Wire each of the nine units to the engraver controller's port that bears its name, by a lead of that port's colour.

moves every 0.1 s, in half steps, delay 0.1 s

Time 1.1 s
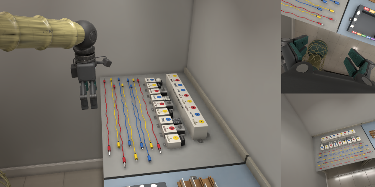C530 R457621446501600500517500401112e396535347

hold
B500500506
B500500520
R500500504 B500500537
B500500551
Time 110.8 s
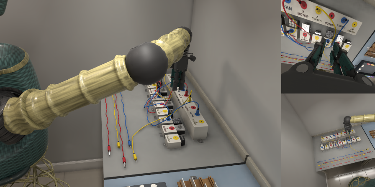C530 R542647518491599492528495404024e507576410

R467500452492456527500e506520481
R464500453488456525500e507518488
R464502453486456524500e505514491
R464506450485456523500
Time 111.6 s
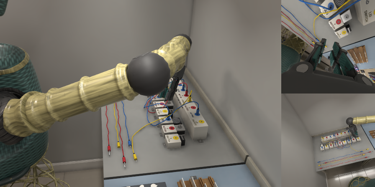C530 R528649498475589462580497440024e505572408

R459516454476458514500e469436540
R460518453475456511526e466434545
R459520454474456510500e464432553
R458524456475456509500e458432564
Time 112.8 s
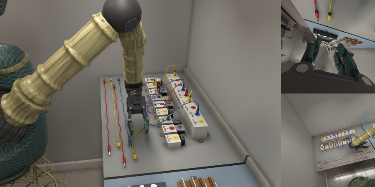C530 R498678465513541410599500515050e491553453

R487552490e523540529
R495530497e514522512
R498512499e507510504
Re501502498
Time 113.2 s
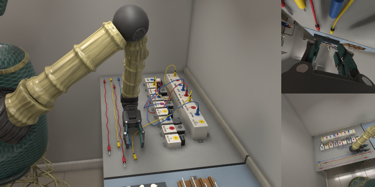C530 R496686463513539409599500514050e494559458

hold
hold
R499506497501496498470
R497518494501492498500
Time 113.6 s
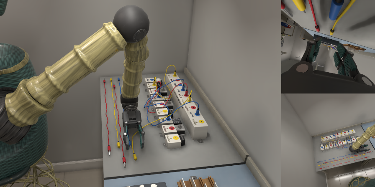C530 R496686463514540409599500515049e494559458

R495530493500488500500
R497536494498488499500e513528521
R499530497500492500500
R500520500
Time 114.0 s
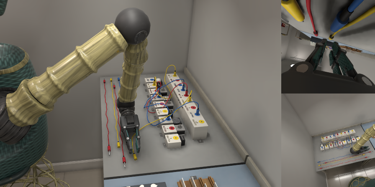C530 R496693462521539410597500523020e496563461

R498512499
R500510500500500500480
hold
hold
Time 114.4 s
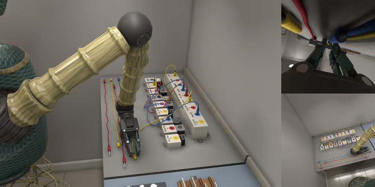C530 R496695462521539410597500523012e497565462

hold
R502502501
R502490501
R503472502503500499500
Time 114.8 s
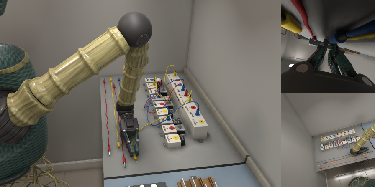C530 R496694462521539411597500523012e496564462

R506442501511500501500e478446444
R513422501520500504500e471428404
R521418500533504507500e466424364
R527426501541510509500e466440339
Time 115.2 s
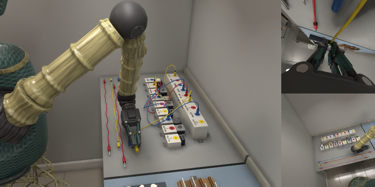C530 R499680462519553417597499522012e491550442

R530436503545516509500e471462335
R531446501544520506500e475482344
R532452504544524504500e478498359
R531458506542526503500e480510372
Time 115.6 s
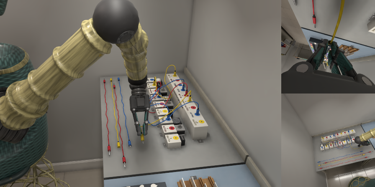C530 R505667463505579438600499508012e485545408

R532462509541528500500e481518382
R534468510542526498500
R535472511541526496500
R534476512542526494500
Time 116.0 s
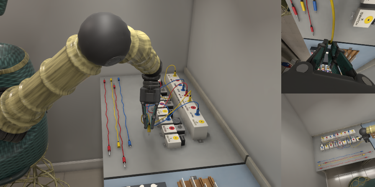C530 R513659465496594466599499487012e481549384

R533482514542526491500
R536488513541528488500e483544411
R535494515542528487500
R535498515540526486500
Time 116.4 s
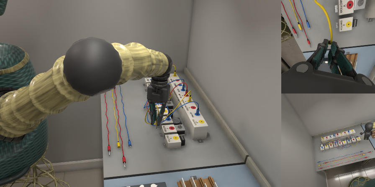C530 R522656468501600501594500465012e477558365

R534504517539526483500
R532510520538528480500
R534520521535530478500e489536457
R540530522530532480500e500524479
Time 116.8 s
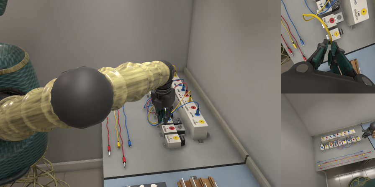C530 R530659473518595526584500445012e474566353

R544550524519530486500e517506514
R545562523509524491500e530496540
R532556516502512497500
R517538507
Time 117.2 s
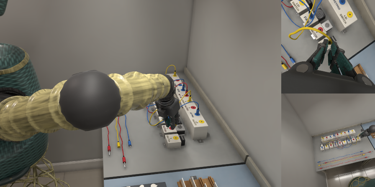C530 R538670476526592530575500434012e479567359

R504518500
hold
hold
hold
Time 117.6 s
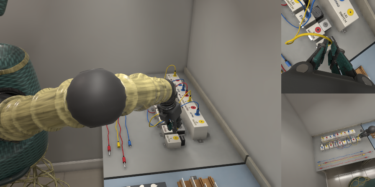C530 R538672476526592529575500434012e480567360

R499512502502500501500
R500524500503500502500
R500532500503500502500
R498536499503500504500e514520499
